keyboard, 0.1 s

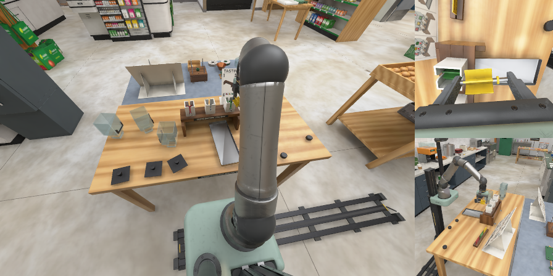R 172 496 623, 0 100 0, 31 0 -95, 83. Base. Camera 741, 0 80 60, 100 0 0

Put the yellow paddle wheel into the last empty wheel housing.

> a22 r4 w7 e1 x10
